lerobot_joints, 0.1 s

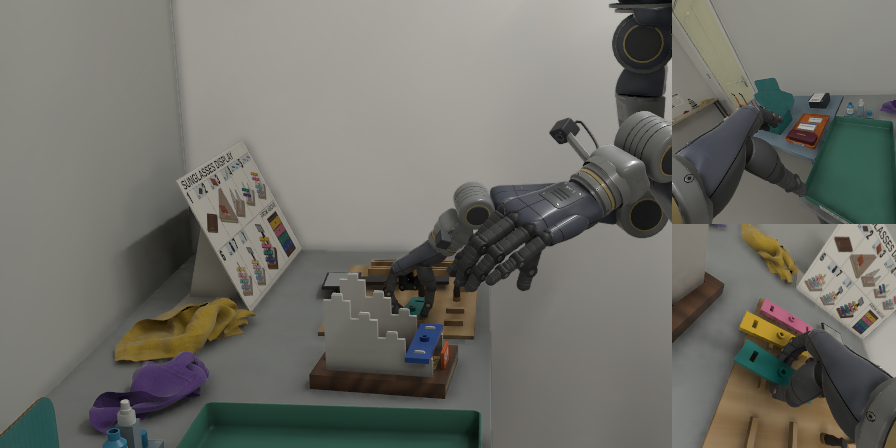R joints 30 4 -27 87 -17 -56 31, 493 -278 830, 2 -1 -100, 88 -48 3, 35, tips 15 21 124, 24 70 125, 6 70 125, -10 40 65, -22 39 59. L joints 14 17 17 117 14 -75 7, 512 352 1100, 46 -15 -87, -80 -49 -34, 96, tips 15 12 123, 21 -106 124, 4 -106 125, -13 -107 122, -28 -104 102. Torso joints 692. Base. Camera 791 1337 1438, -10 -96 -26, -99 11 -4
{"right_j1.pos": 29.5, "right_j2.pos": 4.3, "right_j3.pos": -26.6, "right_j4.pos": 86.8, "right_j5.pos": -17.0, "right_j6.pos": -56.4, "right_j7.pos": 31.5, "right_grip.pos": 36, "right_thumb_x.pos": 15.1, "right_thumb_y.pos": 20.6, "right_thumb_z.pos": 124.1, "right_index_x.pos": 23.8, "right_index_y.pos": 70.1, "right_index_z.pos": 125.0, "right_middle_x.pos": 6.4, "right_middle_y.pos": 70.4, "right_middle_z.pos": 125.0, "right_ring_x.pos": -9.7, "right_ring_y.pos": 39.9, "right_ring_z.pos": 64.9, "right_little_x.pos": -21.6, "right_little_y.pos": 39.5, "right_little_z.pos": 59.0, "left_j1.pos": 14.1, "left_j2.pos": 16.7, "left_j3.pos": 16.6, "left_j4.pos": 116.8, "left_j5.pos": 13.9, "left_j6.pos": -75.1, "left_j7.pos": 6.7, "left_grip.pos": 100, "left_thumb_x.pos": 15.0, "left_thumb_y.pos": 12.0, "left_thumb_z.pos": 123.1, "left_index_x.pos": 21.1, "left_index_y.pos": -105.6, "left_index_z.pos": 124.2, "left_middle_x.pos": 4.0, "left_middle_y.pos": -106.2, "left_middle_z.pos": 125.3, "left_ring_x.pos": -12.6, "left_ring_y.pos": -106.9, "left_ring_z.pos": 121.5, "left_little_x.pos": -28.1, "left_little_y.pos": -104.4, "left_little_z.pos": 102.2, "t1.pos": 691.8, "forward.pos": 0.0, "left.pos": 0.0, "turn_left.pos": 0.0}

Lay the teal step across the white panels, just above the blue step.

{"right_j1.pos": 29.5, "right_j2.pos": 4.3, "right_j3.pos": -26.6, "right_j4.pos": 86.8, "right_j5.pos": -17.0, "right_j6.pos": -56.4, "right_j7.pos": 31.5, "right_grip.pos": 20, "right_thumb_x.pos": 17.0, "right_thumb_y.pos": 37.3, "right_thumb_z.pos": 120.4, "right_index_x.pos": 22.8, "right_index_y.pos": 62.2, "right_index_z.pos": 123.4, "right_middle_x.pos": 6.4, "right_middle_y.pos": 63.5, "right_middle_z.pos": 122.3, "right_ring_x.pos": -9.7, "right_ring_y.pos": 39.9, "right_ring_z.pos": 61.9, "right_little_x.pos": -20.6, "right_little_y.pos": 40.5, "right_little_z.pos": 56.0, "left_j1.pos": 14.1, "left_j2.pos": 16.7, "left_j3.pos": 16.6, "left_j4.pos": 116.8, "left_j5.pos": 13.9, "left_j6.pos": -75.1, "left_j7.pos": 6.7, "left_grip.pos": 100, "left_thumb_x.pos": 15.0, "left_thumb_y.pos": 11.9, "left_thumb_z.pos": 123.1, "left_index_x.pos": 21.1, "left_index_y.pos": -105.6, "left_index_z.pos": 124.2, "left_middle_x.pos": 4.0, "left_middle_y.pos": -106.2, "left_middle_z.pos": 125.3, "left_ring_x.pos": -12.6, "left_ring_y.pos": -106.9, "left_ring_z.pos": 121.5, "left_little_x.pos": -28.2, "left_little_y.pos": -104.4, "left_little_z.pos": 102.2, "t1.pos": 691.8, "forward.pos": 0.0, "left.pos": 0.0, "turn_left.pos": 0.0}
